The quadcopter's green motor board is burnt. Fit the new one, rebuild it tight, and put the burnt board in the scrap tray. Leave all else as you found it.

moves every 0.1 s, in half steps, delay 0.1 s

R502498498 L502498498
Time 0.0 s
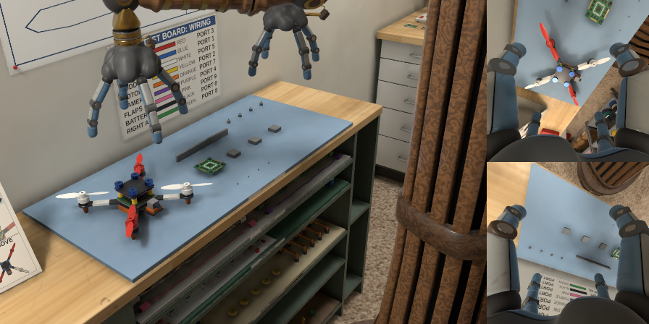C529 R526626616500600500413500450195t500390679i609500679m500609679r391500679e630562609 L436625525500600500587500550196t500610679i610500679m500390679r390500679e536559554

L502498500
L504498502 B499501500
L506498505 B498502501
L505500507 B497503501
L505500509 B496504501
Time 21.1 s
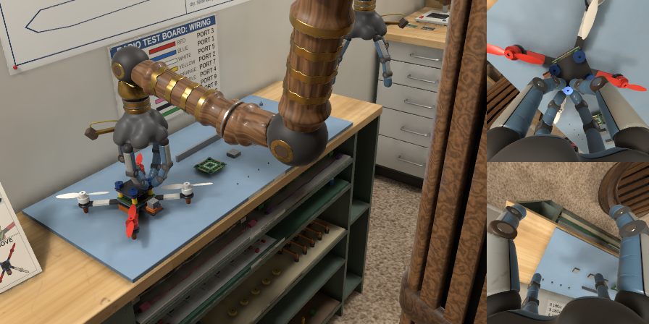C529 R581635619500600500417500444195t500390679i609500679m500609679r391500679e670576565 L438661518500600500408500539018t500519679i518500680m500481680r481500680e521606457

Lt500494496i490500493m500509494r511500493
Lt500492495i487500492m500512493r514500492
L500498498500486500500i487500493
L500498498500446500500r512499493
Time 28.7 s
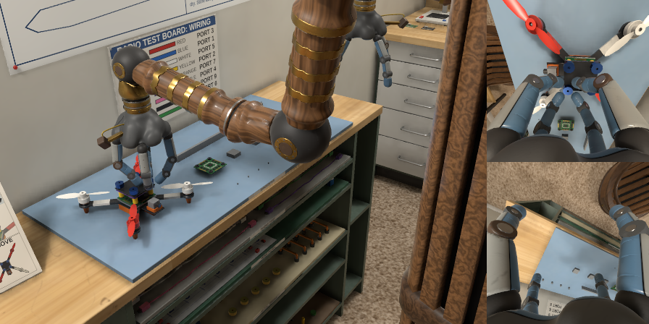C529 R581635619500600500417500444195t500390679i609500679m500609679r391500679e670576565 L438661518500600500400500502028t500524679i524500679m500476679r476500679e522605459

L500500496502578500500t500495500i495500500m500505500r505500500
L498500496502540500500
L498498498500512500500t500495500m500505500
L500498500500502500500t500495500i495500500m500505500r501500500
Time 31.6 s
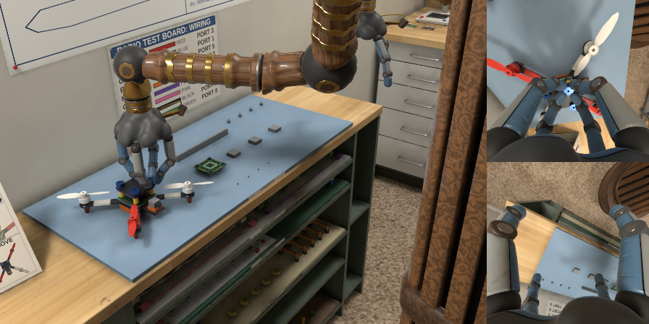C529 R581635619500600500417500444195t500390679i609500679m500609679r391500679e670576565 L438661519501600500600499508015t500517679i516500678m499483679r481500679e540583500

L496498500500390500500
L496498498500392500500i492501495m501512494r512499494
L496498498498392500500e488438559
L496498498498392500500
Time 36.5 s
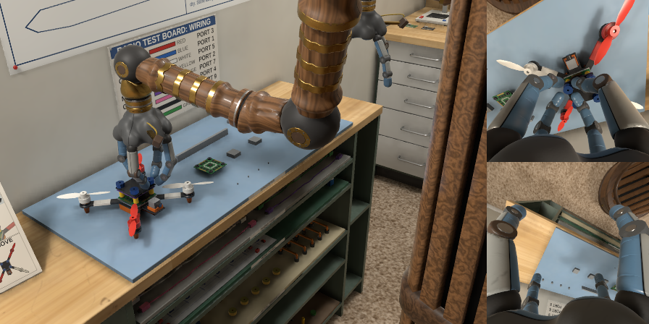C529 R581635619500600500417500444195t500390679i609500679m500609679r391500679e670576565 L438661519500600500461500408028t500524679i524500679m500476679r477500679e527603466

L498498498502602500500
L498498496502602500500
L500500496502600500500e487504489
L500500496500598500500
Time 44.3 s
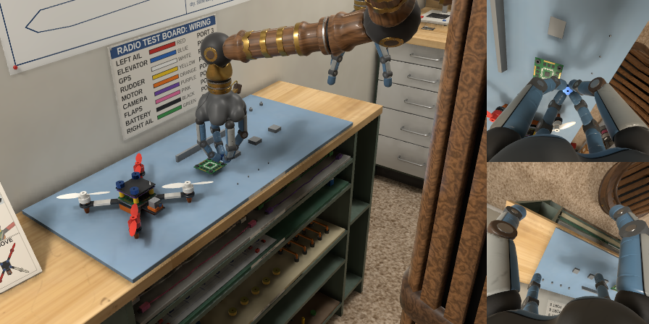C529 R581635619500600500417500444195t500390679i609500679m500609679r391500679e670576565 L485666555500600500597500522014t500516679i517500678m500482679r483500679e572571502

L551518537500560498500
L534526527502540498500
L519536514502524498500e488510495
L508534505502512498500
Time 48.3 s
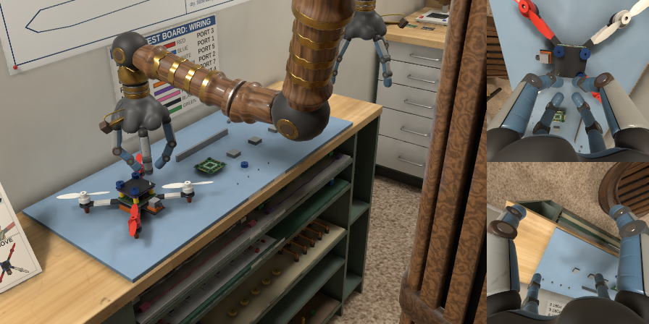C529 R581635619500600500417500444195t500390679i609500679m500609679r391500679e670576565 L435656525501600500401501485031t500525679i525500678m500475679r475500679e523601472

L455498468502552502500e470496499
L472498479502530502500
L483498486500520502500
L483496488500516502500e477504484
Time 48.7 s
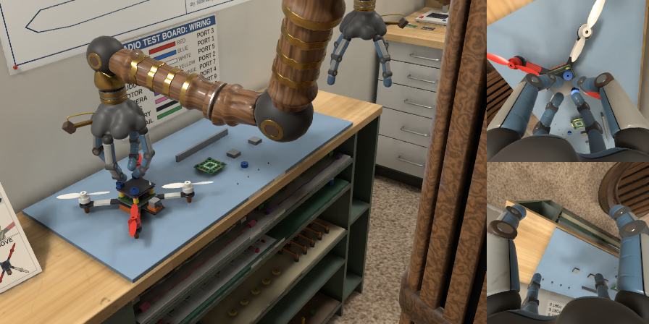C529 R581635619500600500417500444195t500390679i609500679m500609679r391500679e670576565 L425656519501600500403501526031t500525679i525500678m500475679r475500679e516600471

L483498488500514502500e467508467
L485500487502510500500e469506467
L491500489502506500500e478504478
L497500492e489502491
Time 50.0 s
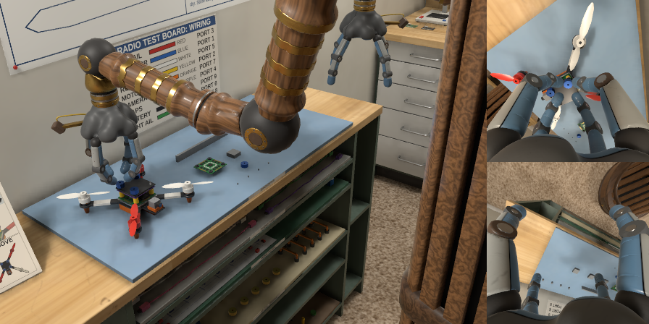C529 R581635619500600500417500444195t500390679i609500679m500609679r391500679e670576565 L421657516500600500407500537031t500525679i525500678m500475679r475500679e510602463

L498520498t500498500i498500500m500502500r502500500
L498518498t500496500i496500500m500504500r504500500
L500514498t500496500m500505500r505500500
L500508496t500496500i496500500m500505500r505500500
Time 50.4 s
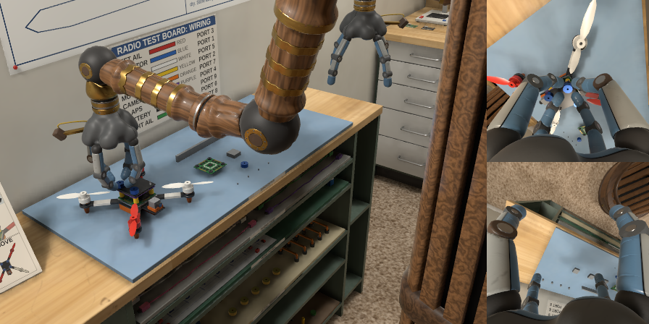C529 R581635619500600500417500444195t500390679i609500679m500609679r391500679e670576565 L421661516500600500407500537025t500522679i523500678m500478679r478500679e510602463

Lt500496500i496500500m500505500r505500500
Lt500496500i496500500m500505500r505500500
L500498498t500496500i496500500m500505500r505500500
Lt500501500i496500500m500500499r500500499
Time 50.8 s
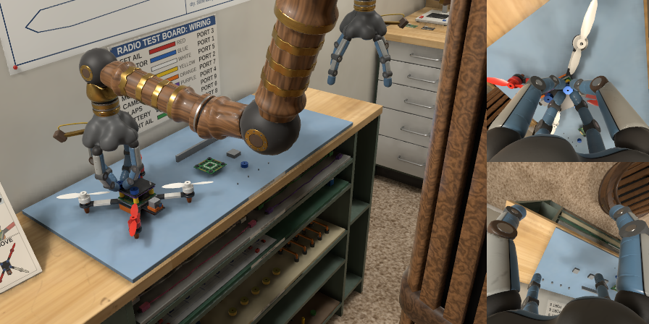C529 R581635619500600500417500444195t500390679i609500679m500609679r391500679e670576565 L421661516500600500407500537017t500518679i519500679m500481680r482500680e510602462

Lt500499500i499500500m499503499r503500499
Lt500496497i495500497m499507496r507500496
Lt500492496i491500494m500512494r512500494
L500500498500494500500t500494497i492500496m500510495r511500495
L500498496500458500500
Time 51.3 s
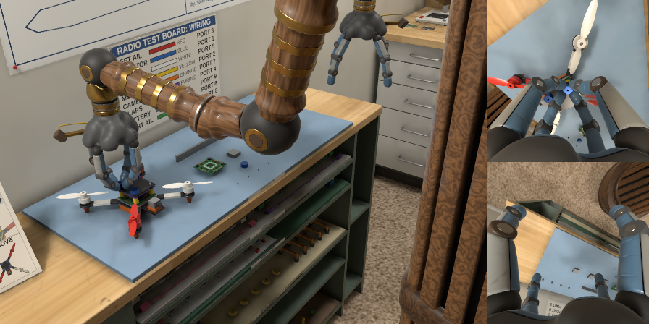C529 R581635619500600500417500444195t500390679i609500679m500609679r391500679e670576565 L421661516500600500407500536015t500517678i517500678m500482679r483500679e510602462

L500498496500420500500t500494497i492500496m500511495r511500495
L500500496500404500500t500493496i490499494m499512494r512501493e506494523
L500498496500402498500t500492496i489499494m498513493r513501493
L500498498500402498500
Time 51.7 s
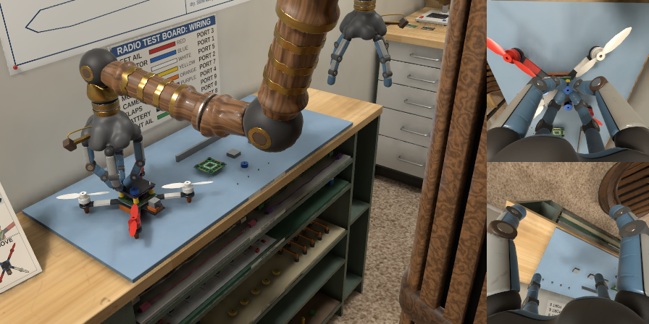C529 R581635619500600500417500444195t500390679i609500679m500609679r391500679e670576565 L421661516500600500402500479015t500517678i517501678m501483679r483500679e511602464

L500500498500402500500i489498494
L500498498500400500500e510492527
L500498498500398500500
L502498498498398500500
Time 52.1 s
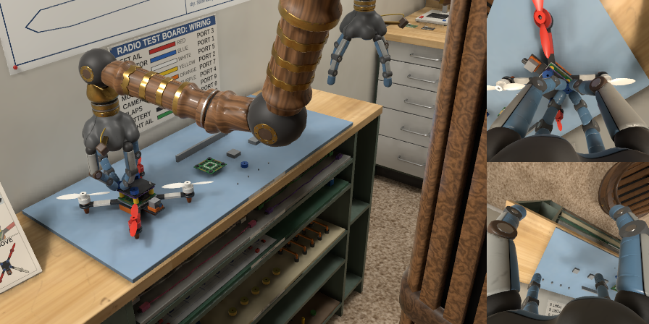C529 R581635619500600500417500444195t500390679i609500679m500609679r391500679e670576565 L421661516500600501452501412015t500517679i517500678m501483679r483500679e514601469

L502498498498398498500e511486535
L502498498500398498500
L502498498500398500500
L500498498498396500500e514482543
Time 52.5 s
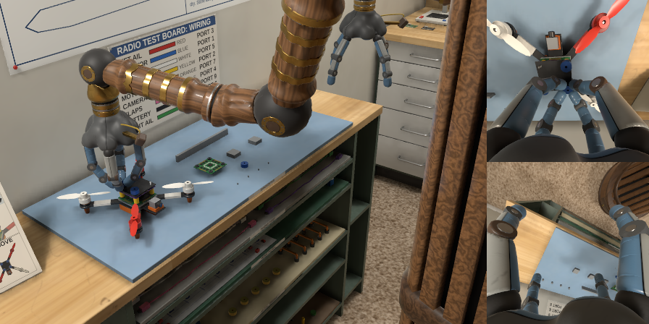C529 R581635619500600500417500444195t500390679i609500679m500609679r391500679e670576565 L421661516500600501518501402015t500517679i517500678m501483679r483500679e516599474

L500498498500394500500
L502498498500392500500e513474551
L500498498500392498500
L500498500500392498500i490498495m497513493r513502493
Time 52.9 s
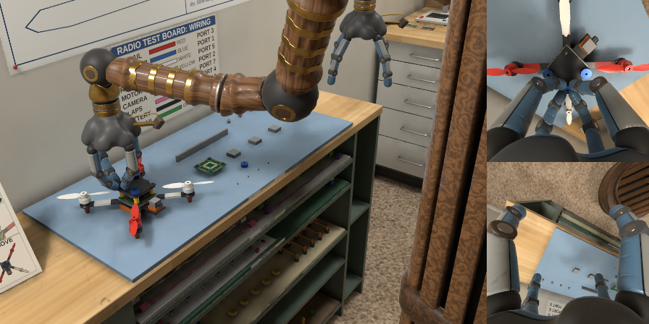C529 R581635619500600500417500444195t500390679i609500679m500609679r391500679e670576565 L421661516500600501589500455014t500517679i517500678m501483679r483500679e521594485

L500498500498392500500e509464557
L500498498498392500500
L498498498498392500500
L498498498500392500500e503454558
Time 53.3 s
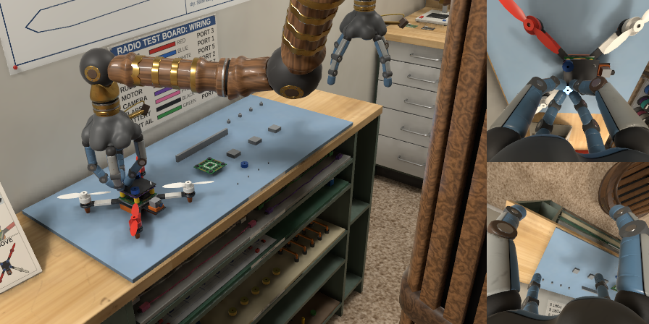C529 R581635619500600500417500444195t500390679i609500679m500609679r391500679e670576565 L421661516500600501597499525014t500517679i517500678m501483679r483500679e523588494

L498498498500392500500
L498498498498392500500
L498498498498392500500
L496498498500392500500
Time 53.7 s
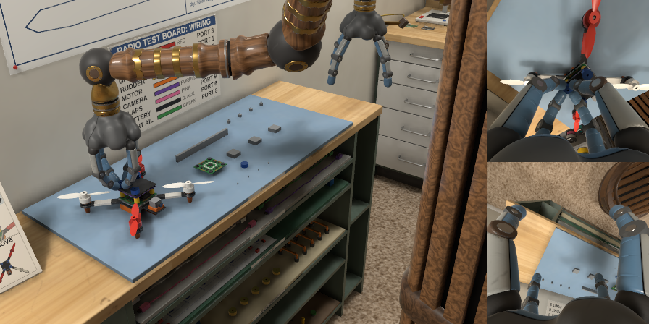C529 R581635619500600500417500444195t500390679i609500679m500609679r391500679e670576565 L421661516501600500538499592014t500517679i517500678m501483679r483500679e524576508

L496498498500392500500e488446547
L496498498498392500500
L496498498498394500500
L496498496498396500500
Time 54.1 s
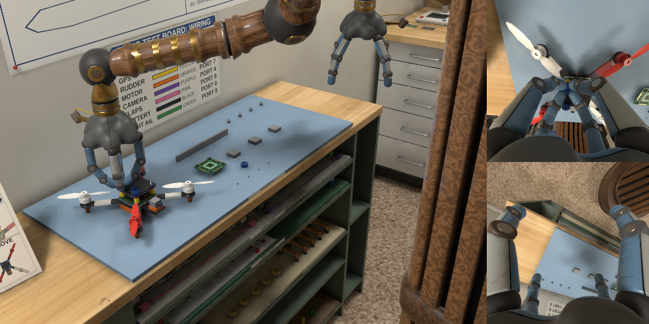C529 R581635619500600500417500444195t500390679i609500679m500609679r391500679e670576565 L421661516501600501468500595014t500517679i517500678m500483679r483500679e522567515

L496498496498396500500
L496498496498398502500
L496498496498398502500e479454526
L496498496500400500500t501493497i492499496m499511494r511501494
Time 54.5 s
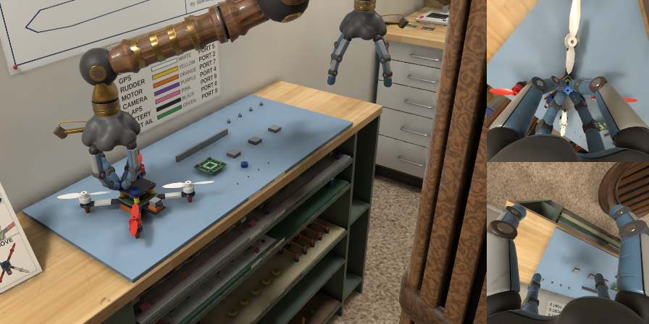C529 R581635619500600500417500444195t500390679i609500679m500609679r391500679e670576565 L421661516500600500410500544014t500517679i517500678m500483679r483500679e519558522

L496498496500428500500t500497499i497499499m500505498r505501498
L498496496500468500500t500501500i501500500m500499500r499500500
L498496496500492500500
Lt500502499i502500499m500499499r499500499
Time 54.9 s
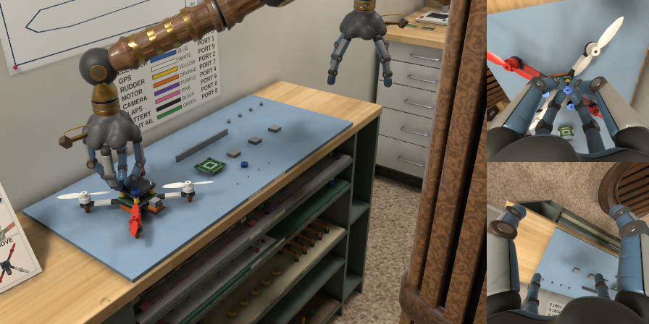C529 R581635619500600500417500444195t500390679i609500679m500609679r391500679e670576565 L421661516500600501400500503017t500518679i518500679m501481680r482500680e516550526

Lt500502499i502500499m500499499r498500499
L498500498500500500500t500505500i505500500m500496499r496500499
Li504500501m499495500r495500500
L500498496500502500500m499496500r496500500
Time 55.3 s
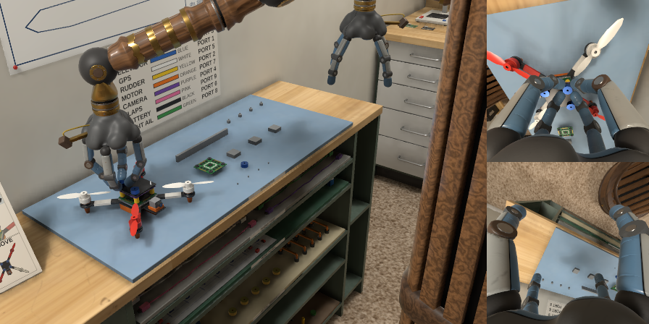C529 R581635619500600500417500444195t500390679i609500679m500609679r391500679e670576565 L421661516500600501400500502024t500522678i521500678m501479679r479500679e516550526

L500498496500536500500m500498500r498500500
L500500498500578500500
L500502498500598500500i501500500
L500500496502602500500e512542475
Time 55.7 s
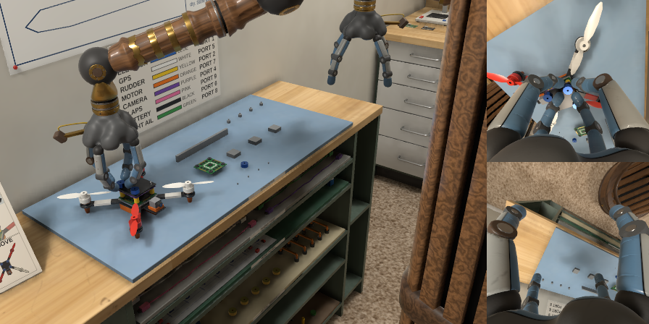C529 R581635619500600500417500444195t500390679i609500679m500609679r391500679e670576565 L421661516500600500408500540028t500523679i523500679m500476679r476500679e518554524

L500500496502602500500
L500500498502602500500
L500500498502604500500
L500500496502606500500
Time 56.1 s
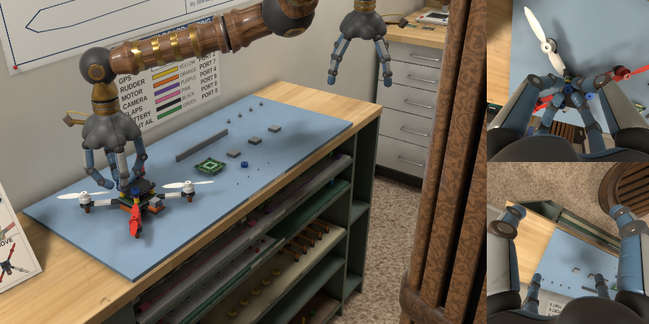C529 R581635619500600500417500444195t500390679i609500679m500609679r391500679e670576565 L421661516500600500463500593028t500523679i524500679m500476679r476500679e522564518

L500502496502608500500e504546462
L500502496502608500500
L498500496502608500500
L498500496502608500500
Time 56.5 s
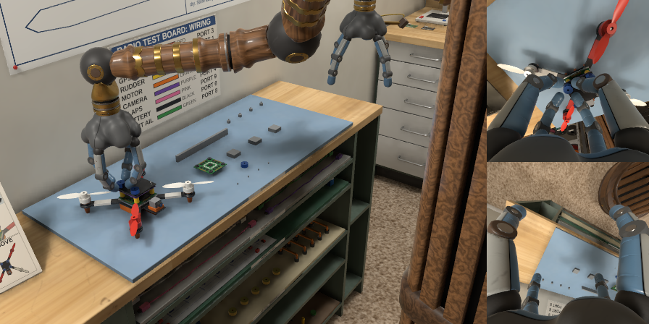C529 R581635619500600500417500444195t500390679i609500679m500609679r391500679e670576565 L421661516500600500543500590028t500523679i524500679m500476679r476500679e524575509

L500500498502608500500e492542453
L500500498500608500500
L498500496500608500500
L498502496502608498500
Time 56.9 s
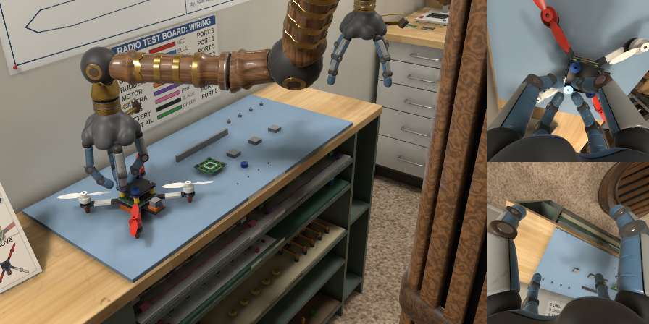C529 R581635619500600500417500444195t500390679i609500679m500609679r391500679e670576565 L421661516500600499596501529028t500523679i524500679m500476679r476500679e524585498

L500500496502608498500e482530454
L500500496502608498500
L498500498502606500500
L498500496502606500500e482522460
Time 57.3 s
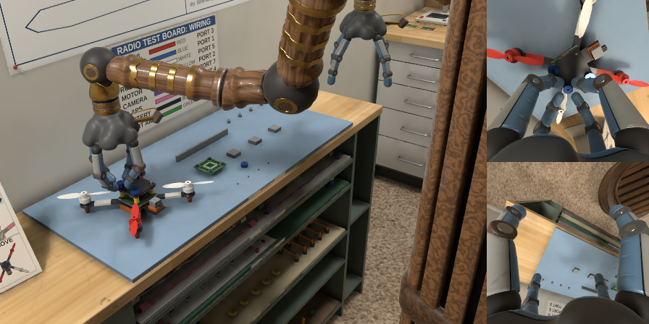C529 R581635619500600500417500444195t500390679i609500679m500609679r391500679e670576565 L421661516500600500581500441028t500523679i524500679m500476679r476500679e520595483

L500500496502606500500
L500500496502606500500
L498500496502604500500
L500500498502602498500e482506478
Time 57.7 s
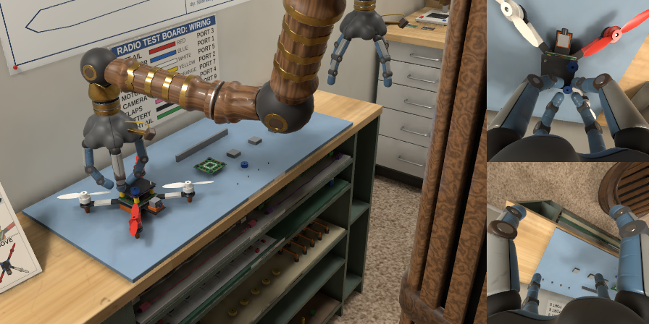C529 R581635619500600500417500444195t500390679i609500679m500609679r391500679e670576565 L421661516500600500513500401028t500523679i524500679m500476679r476500679e516599474

L500500498500602500500
L500498498502602500500
L500498496502602500500
L498498496502600500500e487504487
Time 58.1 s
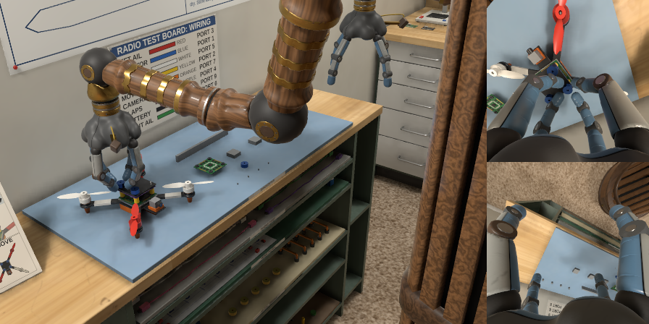C529 R581635619500600500417500444195t500390679i609500679m500609679r391500679e670576565 L421661516500600500448500415028t500523679i524500679m500476679r476500679e514600470

L498500496500598500500
L500500500502598500500
L500500498502598500500
L500500496502598500500e491502491
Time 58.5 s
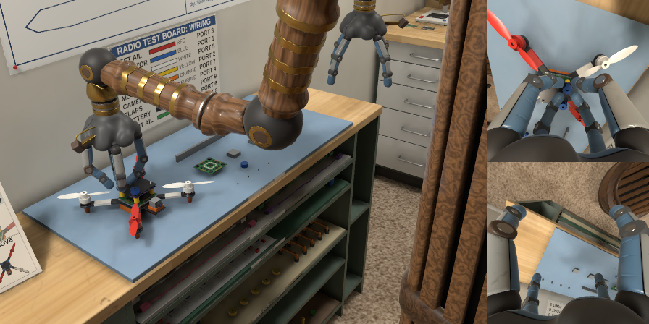C529 R581635619500600500417500444195t500390679i609500679m500609679r391500679e670576565 L421661516501600500401501483028t500523679i524500679m500476679r476500679e511602464

L500498496502598500500
L500498498502574502500t500495500i496500500m500504500r505500500
L500498498500538502500
L500500498500512500500i495500500m500505500r505500500
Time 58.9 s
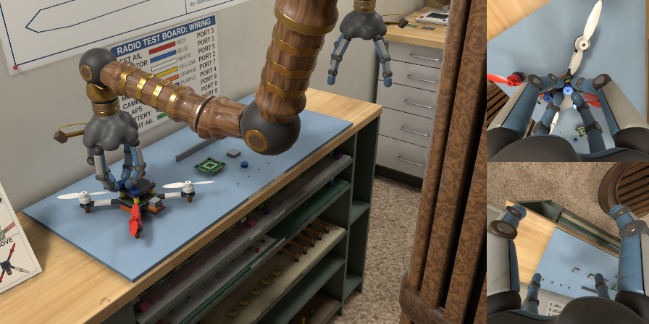C529 R581635619500600500417500444195t500390679i609500679m500609679r391500679e670576565 L421661516500600500406500535024t500521679i522500679m500477679r478500679e510603462

Lt500495500i495500500m500505500r505500500
Lt500501500i495500500m500505500r502500500
Lt500499500i499500500m500501500
Lt500497498i495500497m500505497r506500497
Lt500492496i491500494m500509494r510500494
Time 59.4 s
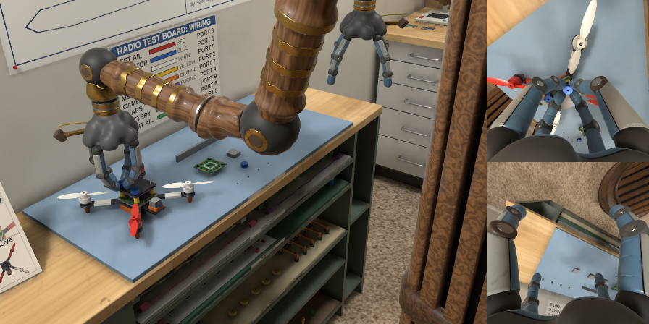C529 R581635619500600500417500444195t500390679i609500679m500609679r391500679e670576565 L421661516500600500407500537018t500518679i518500679m500481679r481500680e510603462

Li490500494m499510494r512500494
L500498496500474500500r511500494
L500498496500434500500
L500498496500408500500m499510495e506494521
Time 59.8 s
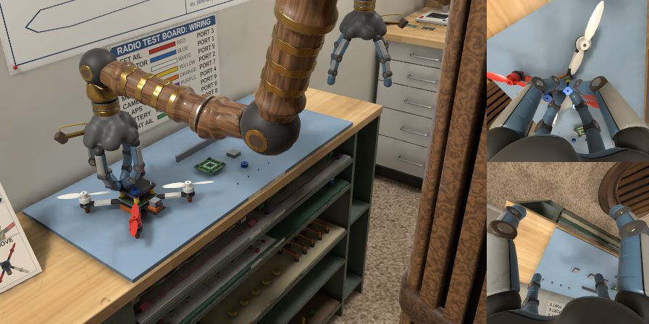C529 R581635619500600500417500444195t500390679i609500679m500609679r391500679e670576565 L421661516500600500403500523016t500517678i517500678m501481678r482500679e510603462

L500498498500402500500t500493496i490499494m499511494r512501493
L502500498500402500500
L502498498500402500500r512501494
L502498498500402498500e509490529
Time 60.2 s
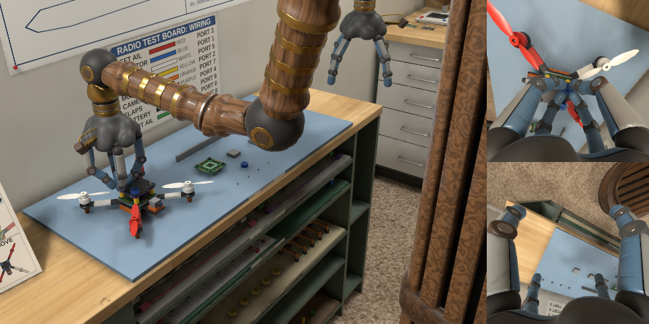C529 R581635619500600500417500444195t500390679i609500679m500609679r391500679e670576565 L421661516500600500413500451016t500517678i517501678m501482678r482499678e512602465

L500498498500400498500
L502498498498398500500
L502498498498396500500e509488533
L502498498500396498500i490497495m497511495r511503494
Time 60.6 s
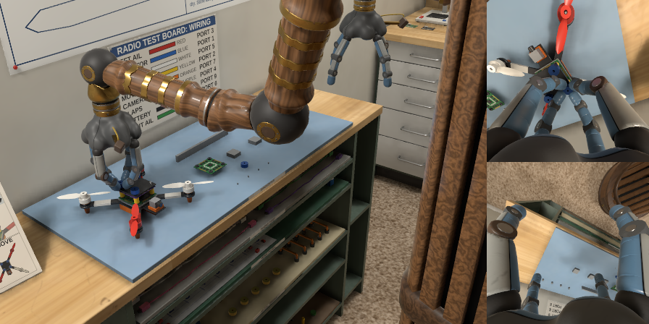C529 R581635619500600500417500444195t500390679i609500679m500609679r391500679e670576565 L421661516500600500481500402016t500517678i517501678m502482678r482499678e515600471

L502498498500398498500
L500498498500398500500e512482541
L500498498498396500500
L500498498498394500500
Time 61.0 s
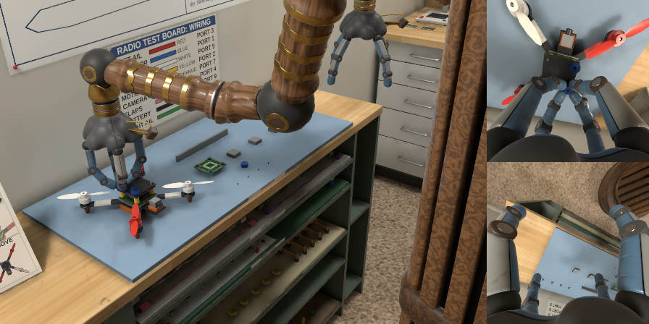C529 R581635619500600500417500444195t500390679i609500679m500609679r391500679e670576565 L421661516500600501548501412016t500517678i517500678m501482678r482500678e518598476

L500498498500392500500e513474551
L500498500500392500500
L500498500500392498500m496511494
L500498498498392498500e507462559
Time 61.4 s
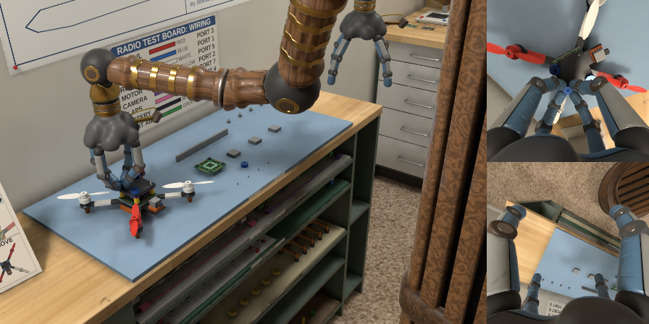C529 R581635619500600500417500444195t500390679i609500679m500609679r391500679e670576565 L421661516500600501597500475016t500517678i517500678m501482678r482500678e521593486

L500498498498392500500
L500498498498392500500
L500498498500392500500e501452556
L498498498500392500500
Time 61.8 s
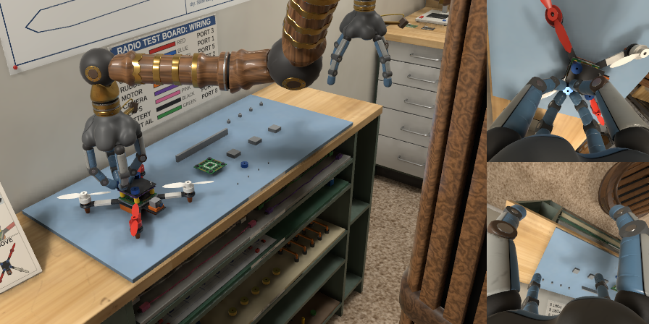C529 R581635619500600500417500444195t500390679i609500679m500609679r391500679e670576565 L421661516501600501584499555015t500517678i517499678m500482678r482500678e524585498

L498498498498392500500
L498498498498392500500i491500495m499511494r511501494
L498498498498392500500
L498498498498392500500
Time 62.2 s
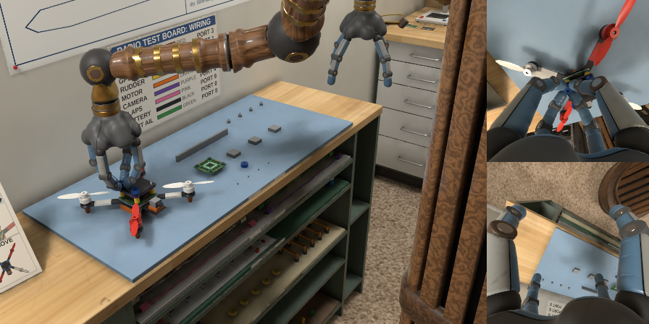C529 R581635619500600500417500444195t500390679i609500679m500609679r391500679e670576565 L421661516501600501517499599015t500517678i517500678m500482678r483500678e524575509

L498498498500392500500e484446545
L496498498500394500500
L496498496498396500500
L498498496498398500500
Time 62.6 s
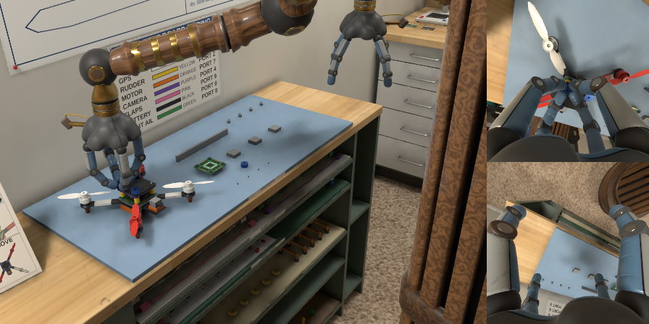C529 R581635619500600500417500444195t500390679i609500679m500609679r391500679e670576565 L421661516501600501440500580015t500517678i517500678m500482678r483500678e521563518

L498498496498398500500
L498498496498398500500
L498498496500416500500t500496498i495499498m499506497r506501497
L498496496500452500500t500499500i499500500m500501500r501500500
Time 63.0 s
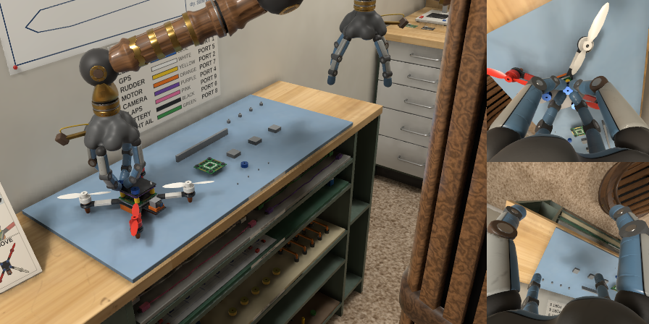C529 R581635619500600500417500444195t500390679i609500679m500609679r391500679e670576565 L421661516501600501401501516015t500517678i517500678m500483678r483500678e518554524

L498496496498482500500t500501500i501500500m500499500r499500500
Lt500502500i502500500m500499500r499500500
Lt500502499i502500499m500498499r498500499
Lt500503499i503500499m500498499r498500499
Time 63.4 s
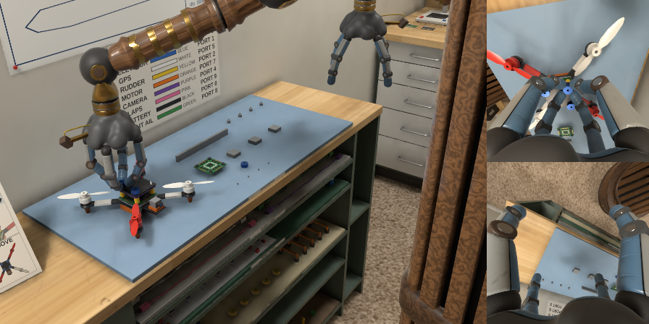C529 R581635619500600500417500444195t500390679i609500679m500609679r391500679e670576565 L421661516501600500400501502019t500519678i519501678m500481679r481500679e517551525

Li502500500m500497500r497500500
L498498498502520500500t500502500m500498500r498500500e498502498
L498498498502562500500t500502501i502500501m500498501r498500501
L500500498500592500500
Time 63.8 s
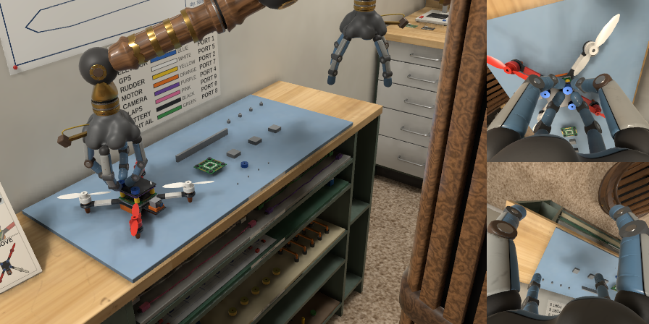C529 R581635619500600500417500444195t500390679i609500679m500609679r391500679e670576565 L421661516500600500401500514024t500522678i521501678m500478678r478500678e517551525

L502502496500602500500
L500500496502602500500m500499500r499500500
L498500496502602500500i501499500
L500500498502604500500e509544469
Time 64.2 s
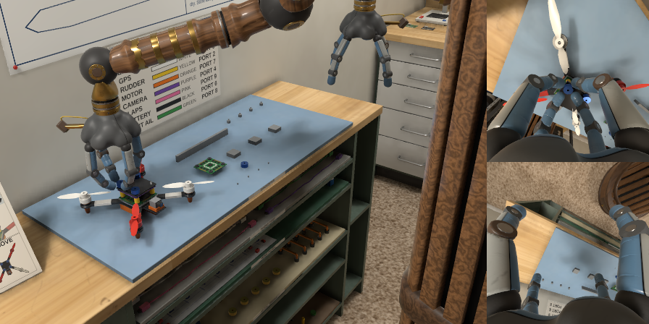C529 R581635619500600500417500444195t500390679i609500679m500609679r391500679e670576565 L421661516500600500447500585027t500523679i523500678m500477679r477500679e522564518

L500500496502606500500t500501500
L500500496502606500500
L500500496502608500500
L498500498502608500500e498544458
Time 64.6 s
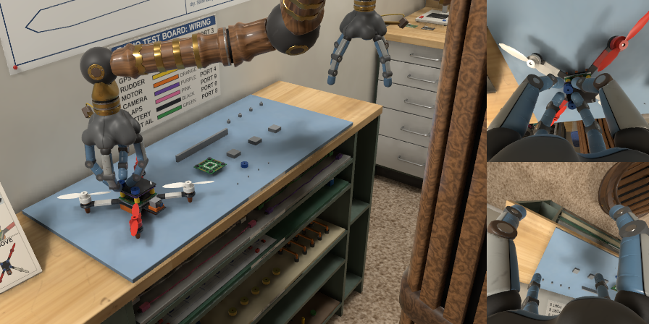C529 R581635619500600500417500444195t500390679i609500679m500609679r391500679e670576565 L421661516500600500515500599028t500524679i523500678m500477679r477500679e524572512

L498502496502608500500
L500502498502608500500
L500500496502608498500
L500500496502608498500e486538453
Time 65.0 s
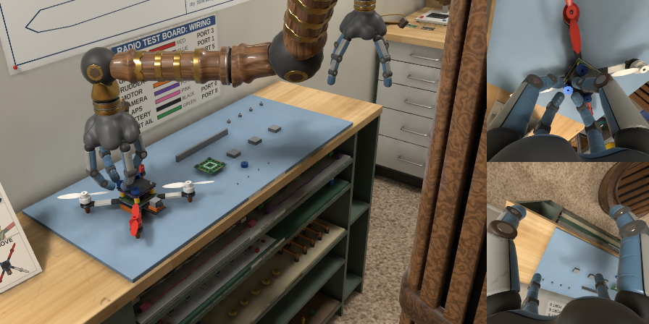C529 R581635619500600500417500444195t500390679i609500679m500609679r391500679e670576565 L421661517500600500583500555028t500524679i523500678m500477679r477500679e524582501

L498500496502608500500
L498500498502608500500
L498500496502606500500e482528454
L500500496502606500500
